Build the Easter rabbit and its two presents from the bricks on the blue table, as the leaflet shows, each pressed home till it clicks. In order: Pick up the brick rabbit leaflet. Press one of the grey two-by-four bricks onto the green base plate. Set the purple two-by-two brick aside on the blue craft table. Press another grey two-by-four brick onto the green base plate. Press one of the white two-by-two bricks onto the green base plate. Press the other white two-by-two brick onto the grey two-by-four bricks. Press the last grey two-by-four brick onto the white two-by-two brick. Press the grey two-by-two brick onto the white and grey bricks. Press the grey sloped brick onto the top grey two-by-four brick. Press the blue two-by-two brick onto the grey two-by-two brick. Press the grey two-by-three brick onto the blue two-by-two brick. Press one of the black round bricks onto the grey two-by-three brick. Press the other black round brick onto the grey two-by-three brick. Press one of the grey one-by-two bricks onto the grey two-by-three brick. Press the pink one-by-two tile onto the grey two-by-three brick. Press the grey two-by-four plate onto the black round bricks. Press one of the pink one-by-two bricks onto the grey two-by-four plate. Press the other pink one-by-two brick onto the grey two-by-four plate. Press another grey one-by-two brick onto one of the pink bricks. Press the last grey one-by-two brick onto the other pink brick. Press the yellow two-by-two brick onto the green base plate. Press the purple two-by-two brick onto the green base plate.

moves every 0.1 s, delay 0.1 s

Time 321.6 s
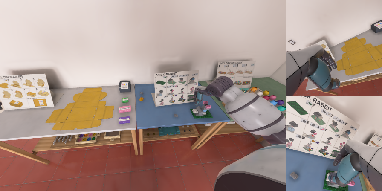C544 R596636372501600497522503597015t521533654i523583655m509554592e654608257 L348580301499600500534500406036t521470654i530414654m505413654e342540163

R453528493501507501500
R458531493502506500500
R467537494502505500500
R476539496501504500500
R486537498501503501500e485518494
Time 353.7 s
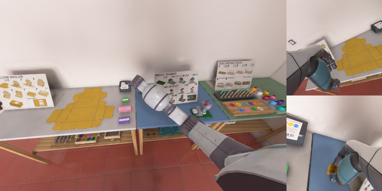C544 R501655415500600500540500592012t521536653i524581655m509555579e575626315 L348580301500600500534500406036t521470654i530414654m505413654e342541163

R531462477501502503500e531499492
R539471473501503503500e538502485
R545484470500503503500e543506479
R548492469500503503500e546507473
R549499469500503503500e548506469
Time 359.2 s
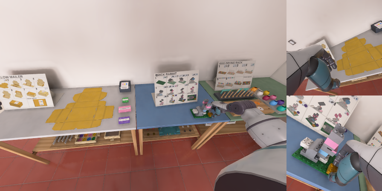C544 R647669370503600500496500600013t524535653i524581655m509556579e656610230 L348580301500600500534500406036t521470654i530414654m505413654e342540163

R500503500
R499505500
R499507500
R500508500
R500509500
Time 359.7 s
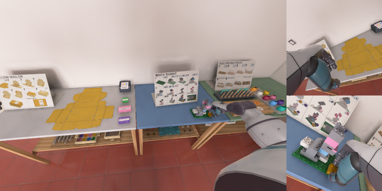C544 R647670370503600500496500600013t523535653i524581655m509556579e656610231 L348580301500600500534500406036t521470654i530414654m505413654e342541164

hold
hold
R500508499
R501509499
hold
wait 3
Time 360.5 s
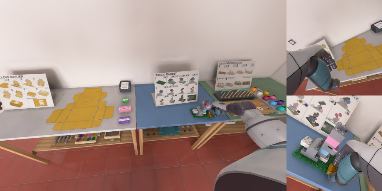C544 R647670370503600501496499600013t523535653i524580655m509556579e656610231 L349580301500600500534500406036t521470654i530414654m505413654e342541164

R501510499t503527492
R501510499499500500500
Rt501527491
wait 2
R500505499499500500500t501514496i502486496
R500501500500500500500t501500500i500499500
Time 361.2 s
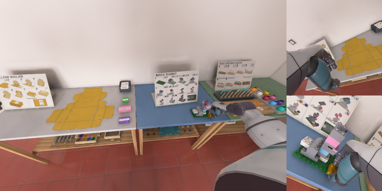C544 R647670370503600501496499600013t522535653i524581655m509556579e656610230 L349580301500600500534500406036t521470654i530414654m505413654e342541164

R500500500t500499500i501500500
R500499500t500499500i500501500
R500493500
R500487500t500499500
R500484498498500500500t500495500i499504500m500500501
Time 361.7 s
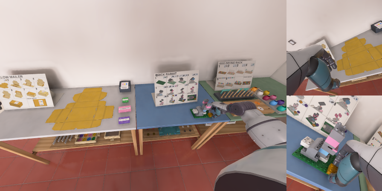C544 R647668369503600502496499600016t522533653i524583655m509556579e656610229 L348580301500600500534500406036t521470654i530414654m505413654e342540163

R500487494495500500500t500494500i499505500m500499506
R501490490491500499500i499505500m500498509
R502495486489500499500t499498500m500498509
R501499487490500500500m500500507
R501502491493500500500m500501505
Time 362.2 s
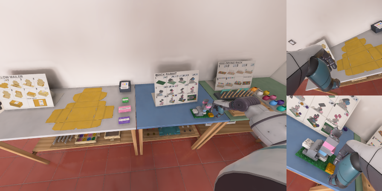C544 R647663365504599490496510599024t522527653i522588655m509554589e660604231 L348580301500600500534500406036t521470654i530414654m505413654e342540163

R500504496m500500503
R500507499m499500502
R500510500
R500509500
R500511499
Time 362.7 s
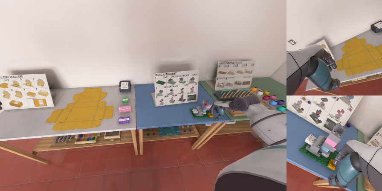C544 R647665363504599486496514599023t521527653i523587654m508554593e660603232 L348580301500600500534500406036t521470654i530414654m505413654e342540163

R501513499
R501513498i499503501
Ri499505501
Ri499506501
R500512498i499506501
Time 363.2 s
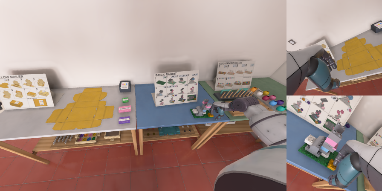C544 R647665364504599488496512599023t521527653i523585654m508554593e660604232 L349580301500600500534500406036t521470654i530414654m505413654e342541164

Ri499507501
R500505498
R500491499499500500500i499508502
R500477501501499500500t500498500i498510502
R499466503503498500500
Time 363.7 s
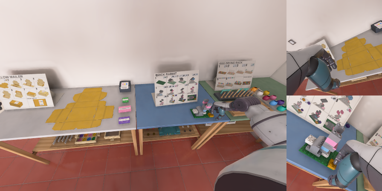C544 R647662363504599489496511599027t521527653i522593656m508554593e660603230 L348580301500600500534500406036t521470654i530414654m505413654e342540163

R497461507503496501500i500499499
R494461516504494501500i500496499
R492464528504490502500
R489474536504488502500i500498500
R488483538503487502500
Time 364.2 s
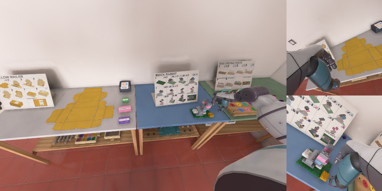C544 R643644374502600496483504598028t521525653i522592655m508554593e663598239 L348580301500600500534500406036t521470654i530414654m505413654e342541163

R489491535503488502500
R491498527503490502500
R494506517502493502500
R497510508501496501500e500497508
hold
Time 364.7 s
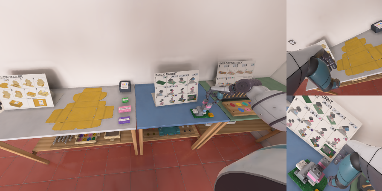C544 R639643386500600499468501595028t521525653i522591655m508554593e664593250 L348580301500600500534500406036t521470654i530414654m505413654e342540163

hold
hold
hold
hold
B504496500
B510490500
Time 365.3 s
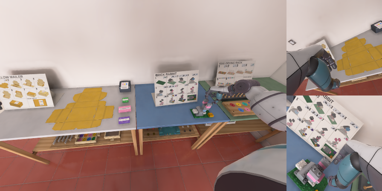C544 R639644386500600500468500595028t521525653i522591655m508554593e664593251 L348580301500600500534500406036t521470654i530414654m505413654e342541164

B518483500
B525476500
B531470499
B535466499
B537464500
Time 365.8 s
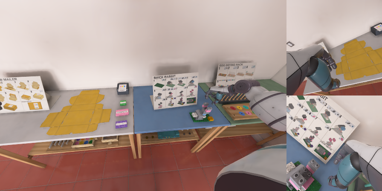C544 R639644386500600500468500595028t521525653i522591655m508554593e665593253 L348580301500600500534500406036t521470654i530414654m505413654e343541166

B538463500
B537464500
B535466499
B532470500
B527475500
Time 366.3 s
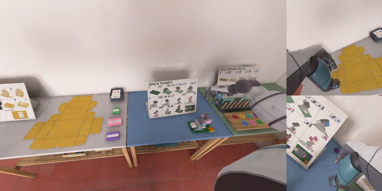C544 R639644386500600500468500595028t521525653i522591655m508554593e665593252 L348580301500600500534500406036t521470654i530414654m505413654e343540165

B520481500
B512488500
hold
hold
hold
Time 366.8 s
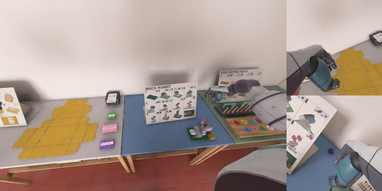C544 R639645386500600499468500595028t521525653i522591655m508554593e663593249 L348580301499600500534500406036t521470654i530414654m505413654e342540163

hold
hold
hold
hold
hold
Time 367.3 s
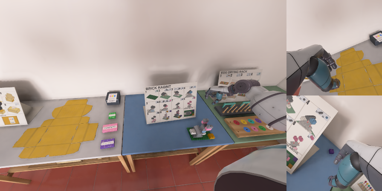C544 R639644386500600500468500595028t521525653i522591655m508554593e664593250 L348580301500600500534500406036t521470654i530414654m505413654e342540163

hold
hold
R500499500
R500493501500499500500
R499486504500497500500
